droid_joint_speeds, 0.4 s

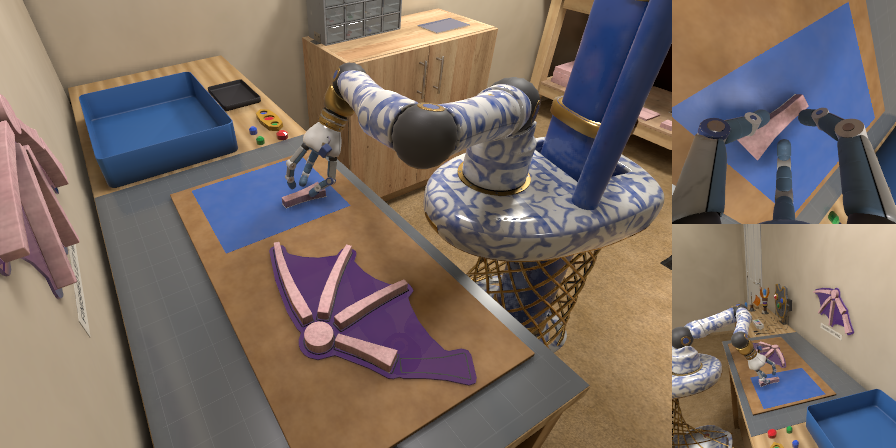R joints -38 77 -91 133 109 93 -49, 478 -123 49, 50 12 -86, 61 -75 26, 39, tips 0 -27 147, 24 14 147, -24 14 147. Torso joints 467. Camera 631 689 624, -20 -73 -65, -95 30 -4

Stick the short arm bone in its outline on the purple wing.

[0.01, 0.05, 0.06, 0.01, 0.08, 0.00, -0.02, 0.73, 0.000, 0.000, 0.000, 0.000, 0.000, 0.000, 0.000, 0.000, 0.000, -0.003]
